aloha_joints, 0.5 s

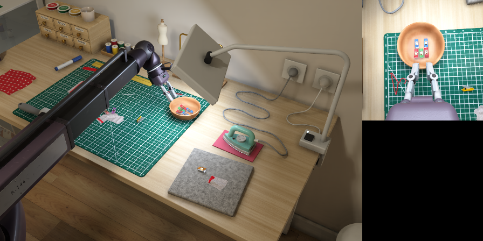R joints -51 163 163 -36 -94 -85, 641 543 62, 41 -42 -81, -71 -71 0, 14. Torso joints 470. Camera 407 -594 943, 18 74 -65, 97 -23 0
[-0.885, 0.163, 0.163, -0.626, -1.632, -1.490, 0.20, 0.470]

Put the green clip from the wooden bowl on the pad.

[-0.879, 0.164, 0.164, -0.623, -1.626, -1.494, 0.20, 0.470]
